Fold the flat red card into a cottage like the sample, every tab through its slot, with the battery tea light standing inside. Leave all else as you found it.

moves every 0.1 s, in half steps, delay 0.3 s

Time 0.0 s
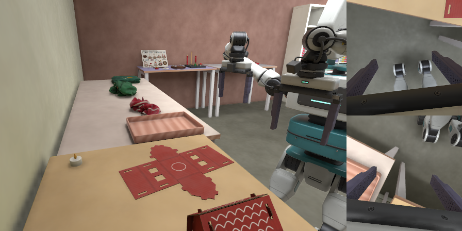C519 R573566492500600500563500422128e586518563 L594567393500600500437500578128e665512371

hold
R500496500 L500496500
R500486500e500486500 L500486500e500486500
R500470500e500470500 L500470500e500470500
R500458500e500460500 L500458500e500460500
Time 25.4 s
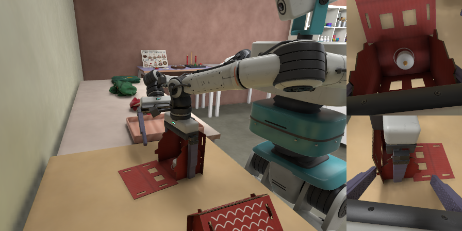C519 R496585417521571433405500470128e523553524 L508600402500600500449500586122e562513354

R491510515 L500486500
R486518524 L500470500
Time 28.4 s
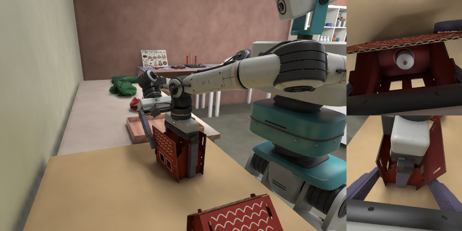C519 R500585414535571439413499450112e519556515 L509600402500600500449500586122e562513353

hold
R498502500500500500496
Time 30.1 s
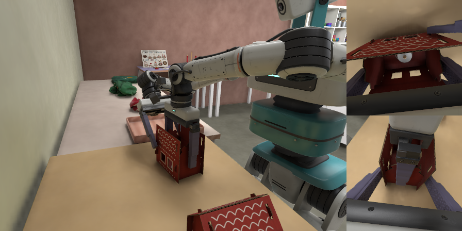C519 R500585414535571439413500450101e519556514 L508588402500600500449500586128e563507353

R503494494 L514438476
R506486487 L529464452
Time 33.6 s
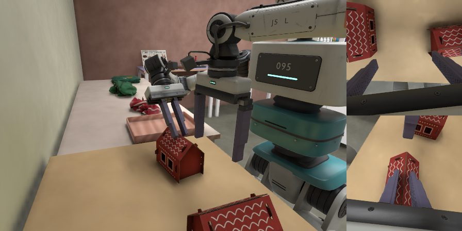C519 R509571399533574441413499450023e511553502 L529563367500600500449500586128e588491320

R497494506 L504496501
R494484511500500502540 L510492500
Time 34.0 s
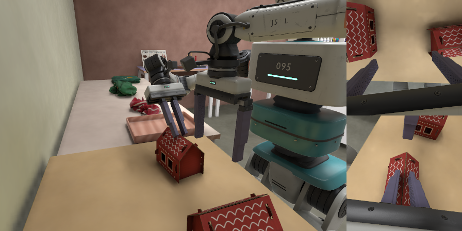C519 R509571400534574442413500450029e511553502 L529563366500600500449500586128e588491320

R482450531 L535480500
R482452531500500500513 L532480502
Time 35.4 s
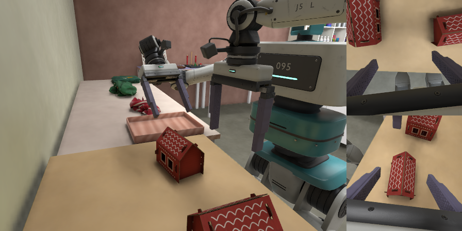C519 R503556409533574442413500450110e510545505 L539557367500600500449500586128e595487317

hold
hold
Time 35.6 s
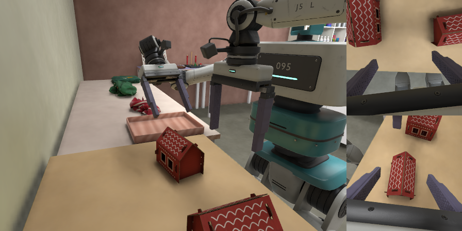C519 R503556409533574442413500450110e510545505 L539557367500600500449500586128e595487317

done
